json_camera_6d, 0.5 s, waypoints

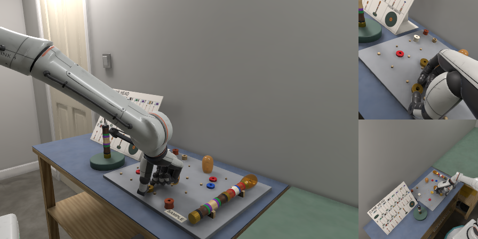R -97 227 813, -25 91 33, 40 -21 89, 10, tips 25 44 155, 25 89 156, 9 62 105, -14 57 94, -30 55 85. Base. Camera 429, 0 -97 -24
{"arm": {"position": [-0.097, 0.227, 0.813], "rotation": [-0.881, -0.353, 0.315, 0.403, -0.209, 0.891], "gripper": 0.010, "thumb": [0.025, 0.044, 0.155], "index": [0.025, 0.089, 0.156], "middle": [0.009, 0.062, 0.105], "ring": [-0.014, 0.057, 0.094], "little": [-0.030, 0.055, 0.085]}, "base": [0.000, 0.000, 0.000]}

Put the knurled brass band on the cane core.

{"arm": {"position": [-0.098, 0.209, 0.811], "rotation": [-0.881, -0.353, 0.315, 0.402, -0.210, 0.891], "gripper": 0.000, "thumb": [0.025, 0.048, 0.153], "index": [0.026, 0.082, 0.155], "middle": [0.009, 0.062, 0.097], "ring": [-0.014, 0.057, 0.087], "little": [-0.029, 0.057, 0.078]}, "base": [0.000, 0.000, 0.000]}
